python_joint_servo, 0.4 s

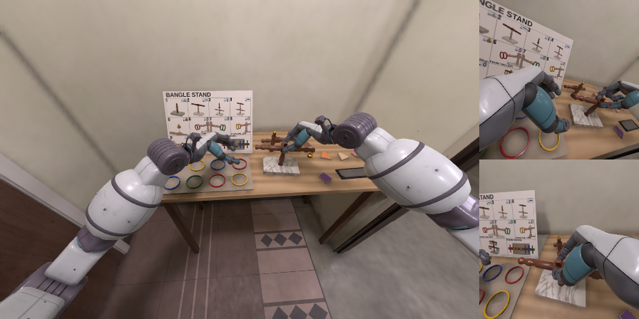R joints 71 51 -40 112 57 -58 60, 761 -151 131, 4 58 -81, 100 -4 2, 7, tips 22 39 153, 24 77 154, 9 56 78. L joints 50 36 -23 125 41 -59 75, 692 60 141, 15 -81 -57, -98 -18 0, 67, tips 22 -14 153, 30 -102 155, 6 -102 155. Torso joints 401. Base. Camera 230 6 555, 72 5 -70, 7 -100 0
right.servo_j([1.238, 0.882, -0.691, 1.961, 0.994, -1.019, 1.047])
right.gripper.move(0.007)
right.move_thumb(0.022, 0.039, 0.153)
right.move_index(0.024, 0.077, 0.154)
right.move_middle(0.009, 0.056, 0.078)
left.servo_j([0.870, 0.632, -0.400, 2.188, 0.717, -1.023, 1.304])
left.gripper.move(0.067)
left.move_thumb(0.022, -0.014, 0.153)
left.move_index(0.030, -0.102, 0.155)
left.move_middle(0.006, -0.102, 0.155)
torso.move(0.401)
base.move(0.000, 0.000, 0.000)

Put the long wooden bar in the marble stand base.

right.servo_j([1.236, 0.882, -0.691, 1.960, 0.991, -1.017, 1.046])
right.gripper.move(0.009)
right.move_thumb(0.022, 0.037, 0.153)
right.move_index(0.024, 0.079, 0.155)
left.move_middle(0.006, -0.102, 0.154)
